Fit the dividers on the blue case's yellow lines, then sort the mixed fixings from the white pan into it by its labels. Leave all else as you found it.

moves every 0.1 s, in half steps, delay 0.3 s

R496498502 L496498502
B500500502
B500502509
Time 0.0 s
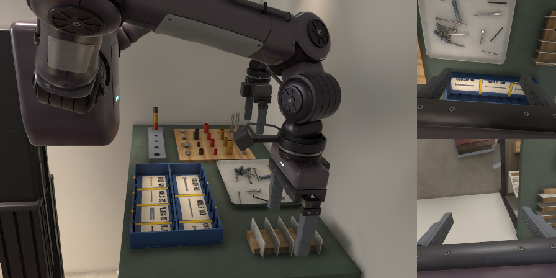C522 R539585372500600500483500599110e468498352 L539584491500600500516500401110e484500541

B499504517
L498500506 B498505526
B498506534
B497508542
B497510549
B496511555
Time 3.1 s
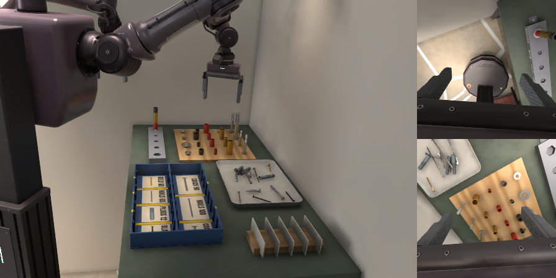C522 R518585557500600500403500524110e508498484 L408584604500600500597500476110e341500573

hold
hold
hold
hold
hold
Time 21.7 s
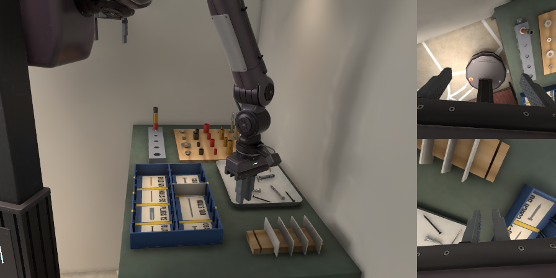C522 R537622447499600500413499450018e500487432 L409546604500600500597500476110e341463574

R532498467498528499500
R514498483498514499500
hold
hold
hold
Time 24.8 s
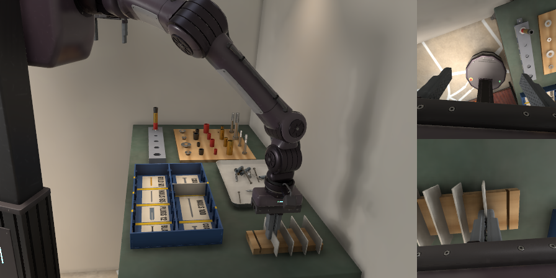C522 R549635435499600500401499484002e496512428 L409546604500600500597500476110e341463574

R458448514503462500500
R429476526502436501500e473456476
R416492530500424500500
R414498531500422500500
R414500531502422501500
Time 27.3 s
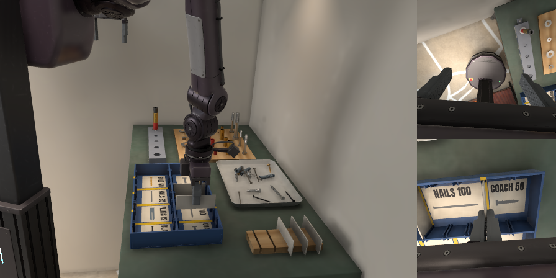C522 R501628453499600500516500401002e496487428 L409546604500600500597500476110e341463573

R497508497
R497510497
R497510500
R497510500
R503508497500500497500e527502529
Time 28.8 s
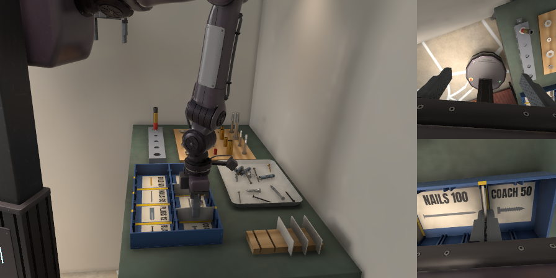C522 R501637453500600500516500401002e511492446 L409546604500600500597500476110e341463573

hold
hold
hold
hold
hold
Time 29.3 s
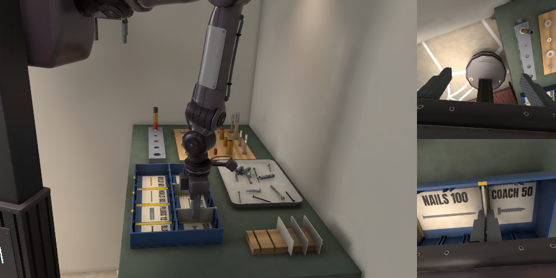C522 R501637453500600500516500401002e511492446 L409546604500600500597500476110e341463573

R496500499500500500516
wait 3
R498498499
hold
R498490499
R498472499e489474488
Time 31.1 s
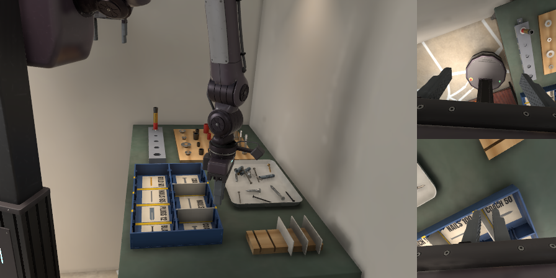C522 R521622447500600500462500407018e503480438 L409546604500600500597500476110e342463573

R589498471498574499500e510542498
R585498473498568499500
R574498477500560500500
R556498482500546500500
R535498488498530499500
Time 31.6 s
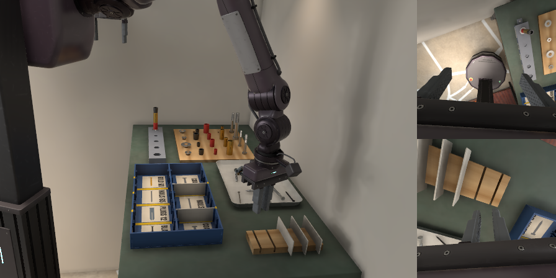C522 R547622440499600500411500455018e505489438 L409546604500600500597500476110e341463573

R514498493
hold
hold
hold
R497518497
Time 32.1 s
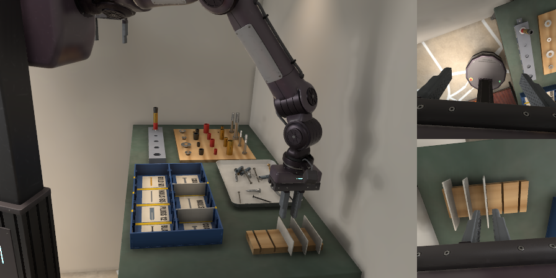C522 R558622436499600500401499484018e507493440 L409546604500600500597500476110e341463574

R500536497
R504534501500500497500e524522537
R501524498e534508559
R504518495e534510570
R497520497e530524575
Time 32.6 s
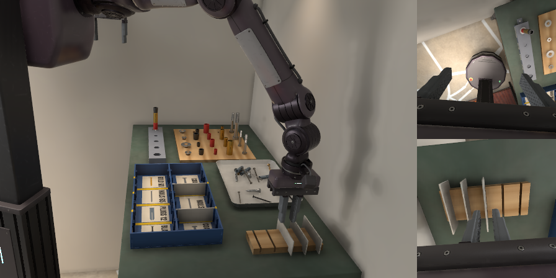C522 R558627436500600500401500484018e510497444 L409546604500600500597500476110e341463573

R487530502502500501500e526538568
R489534501e516550554
R494524500
hold
hold
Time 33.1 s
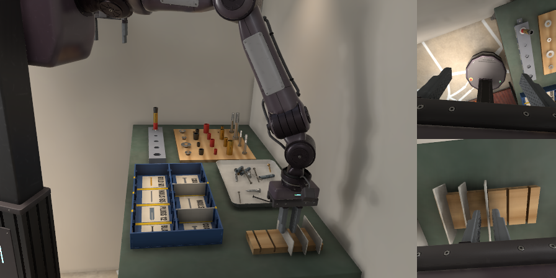C522 R558635436499600499401499484018e518504462 L409547604500600500597500476110e341463574

R497496500500500500482
hold
hold
hold
hold
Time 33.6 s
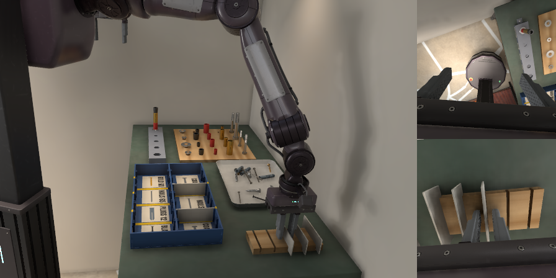C522 R558637436499600500401499484018e518506463 L409546604500600500597500476110e341463573

hold
hold
hold
R497476497
R497452497e490446462 Le507502501
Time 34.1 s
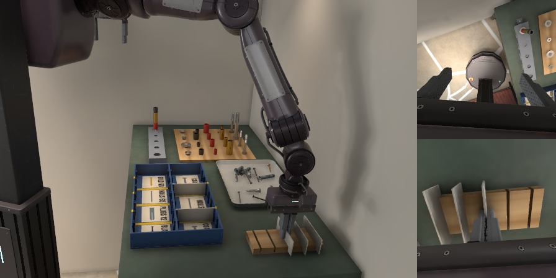C522 R558637436499600500401499484002e518506463 L409546604500600500597500476110e341463573

R492434501e488434465
R482428505500494500500
R454448529500478500500
R420476552502460501500
R401492562502452501500
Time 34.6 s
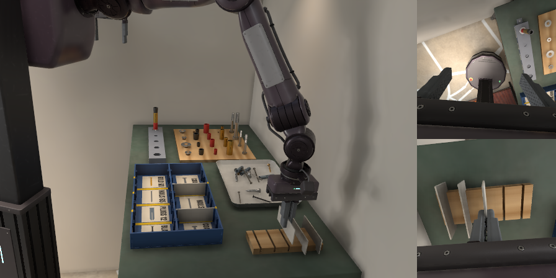C522 R556624436500600499402500482002e515491454 L409546604500600500597500476110e341463574

R397496564500450500500
R394498564500448500500
R392500562502448501500
R392500562502448501500
R392500562502448501500e502500504
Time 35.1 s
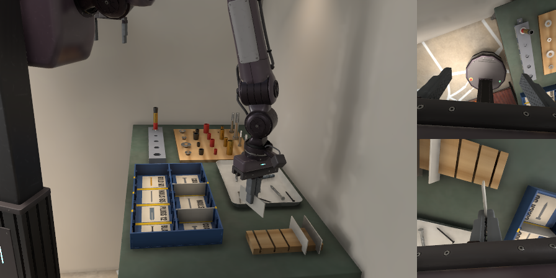C522 R531621453500600499419500441002e511478454 L409546604500600500597500476110e341463574

R394498564500450500500e505508504
R394498564500450500500e509518508
R392498562502448501500e512528508
R394500564502448501500
R394500564502450501500
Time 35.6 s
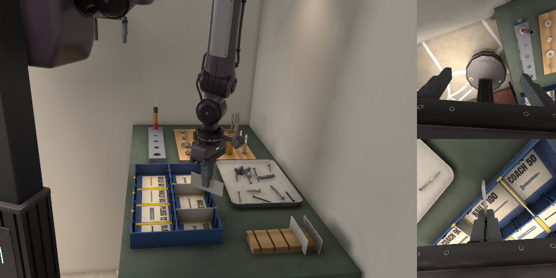C522 R502621471500600499457499410002e512478455 L409546604500600500597500476110e341463574

R396500561500450500500
R406498556500454500500
R421502548501462498500
R447514530501476498500
R471524515500488500500
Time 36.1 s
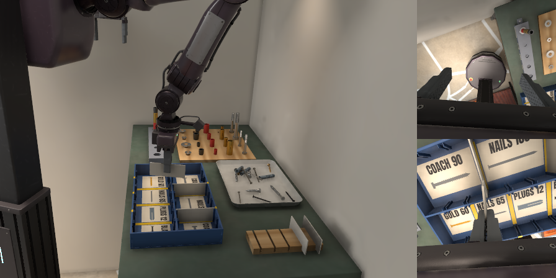C522 R474621489499600500504500400002e517493461 L409546604500600500597500476110e341463574

R489518504
R497506497
hold
hold
hold
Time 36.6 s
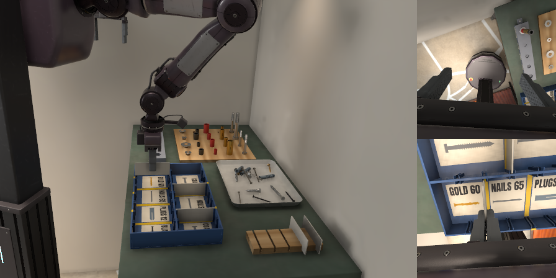C522 R466625493500600500516500401002e519504465 L409546604500600500597500476110e341463574

hold
hold
R500500497
hold
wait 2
R498500499
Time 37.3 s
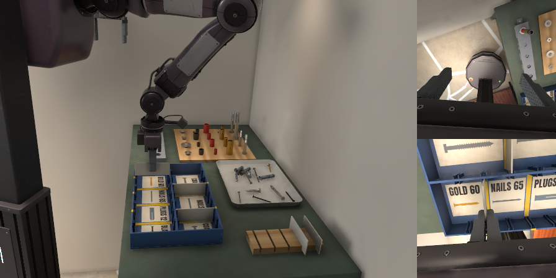C522 R467625493500600500516500401002e519504465 L409546604500600500597500476110e341463574

R498502499
R498506499
R497510497
R497510497
R497510500
R497510500
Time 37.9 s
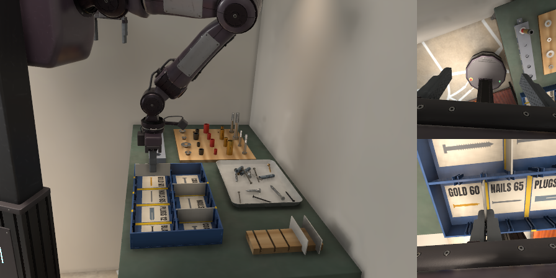C522 R467627493500600500516500401002e519505465 L409546604500600500597500476110e341463574

R497510497
R498510499
R498510499
R497510497
R497510497
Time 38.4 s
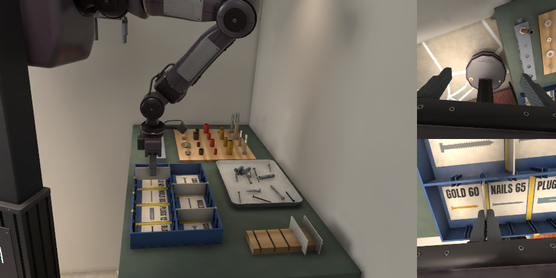C522 R467630493500600500516500401002e519508466 L409546604500600500597500476110e341463574

R498510499
R498510499
R497510497
R497510497
R498508499
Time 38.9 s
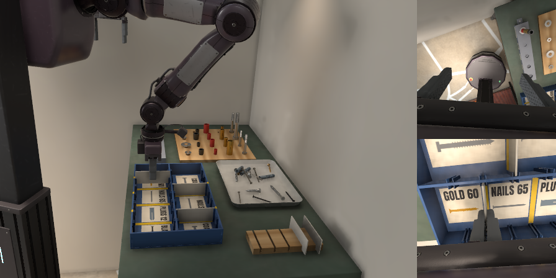C522 R467633493500600500516500401002e518510467 L409546604500600500597500476110e341463574

R498508499
R497510500
R498510499
R498510499
hold
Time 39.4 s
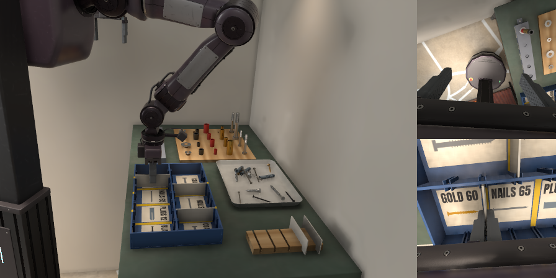C522 R467636493500600500516500401002e518513468 L409546604500600500597500476110e341463574

R498498499
hold
hold
hold
hold
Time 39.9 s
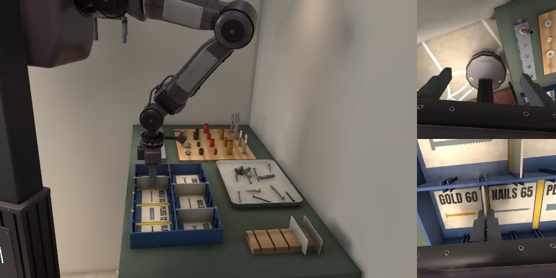C522 R467637493500600500516500401002e518514468 L409546604500600500597500476110e341463574

hold
R497500497500500500516
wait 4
R498498499
hold
R497480500
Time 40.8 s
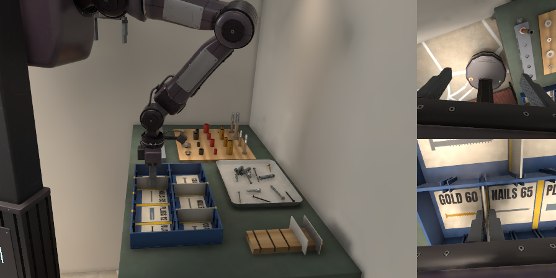C522 R467637493500600500516500401018e518514468 L409546604500600500597500476110e341463574

R498458499
R505438494500502500500
R516428488500508500500
R548446470500524500500
R584478449500540500500
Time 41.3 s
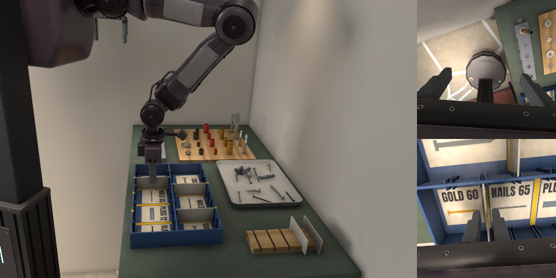C522 R467629493499600500515500401018e519506466 L409546604500600500597500476110e341463574

R604496439500546500500
R608498438500548500500
R607498439500550500500
R607500439501550498500e485466484
R607500439501548498500e488480484
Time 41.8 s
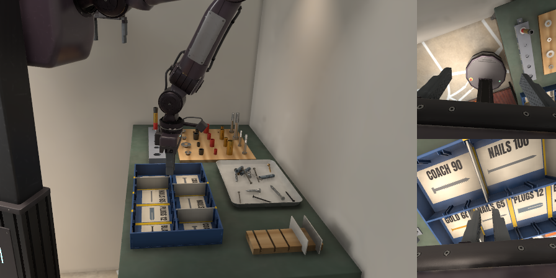C522 R487622482499600500485499401018e515483459 L409546604500600500597500476110e341463574

R607498439500548500500
R607498439498548499500
R607500439498548499500
R605500438500548500500
R607498439500548500500
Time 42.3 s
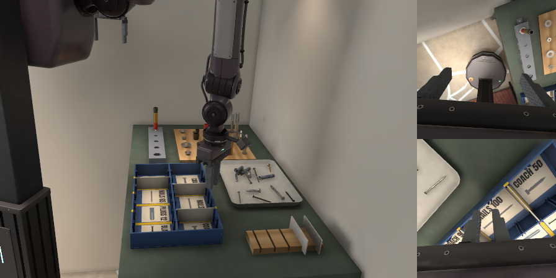C522 R517622465499600500441500419018e512477455 L409546604500600500597500476110e341463574

R607498439498550499500
R604498439498548499500
R594498444501544498500
R583498451501540498500
R565498462498530499500
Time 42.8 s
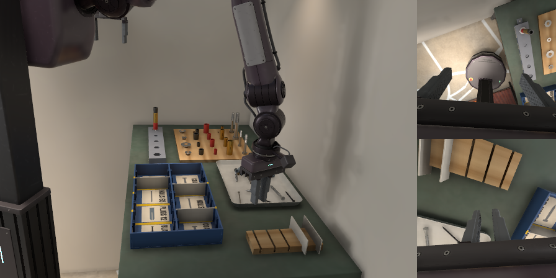C522 R548622448499600500411499455018e514485456 L409546604500600500597500476110e341463574

R545498473498520499500
R523498486500512497500
hold
hold
hold
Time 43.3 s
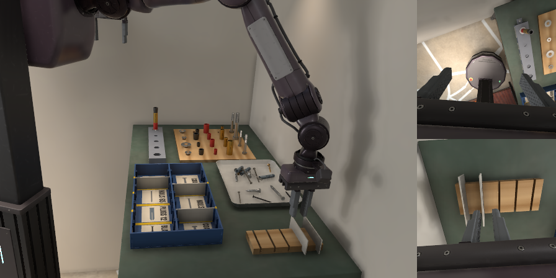C522 R566622438499600500401499483018e516494458 L409546604500600500597500476110e341463574

R498516496
R500538497
R500550500
R500550500
R497544500
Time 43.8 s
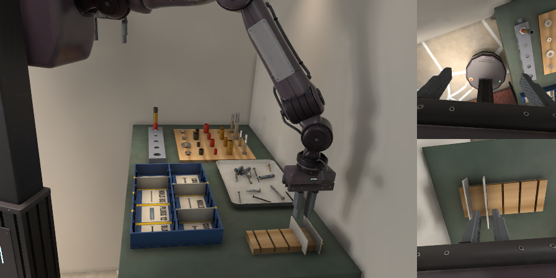C522 R567625438500600500401500484018e517499459 L409546604500600500597500476110e341463574

R494534498
R494516498500500500500e496528502
R496502499
hold
R497498500500500500482
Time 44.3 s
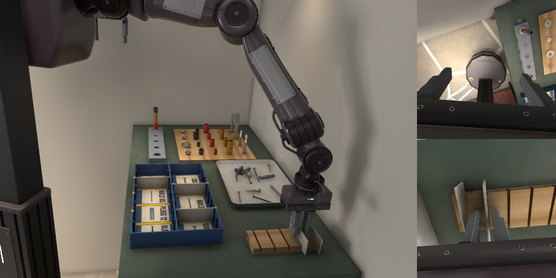C522 R567637438499600500401499484018e518513465 L409546604500600500597500476110e341463574

hold
hold
hold
hold
hold
